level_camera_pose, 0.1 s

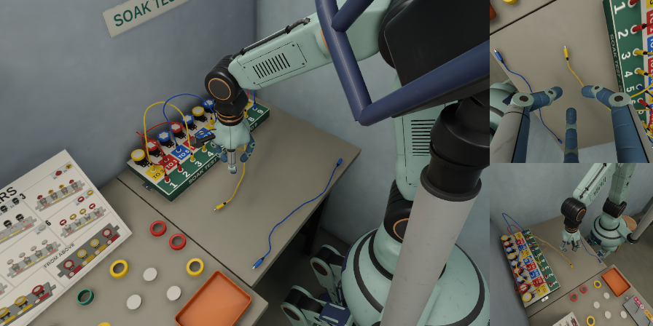R -45 630 544, -1 100 -1, 2 1 100, 36, tips 0 -25 147, 23 13 147, -23 13 146. Base. Camera 781, -2 76 65, 100 3 0
R489657386499600499502501600036t500500500i500500500m500500500 B500500500

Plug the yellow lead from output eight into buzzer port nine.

R488661384499600499518501598036
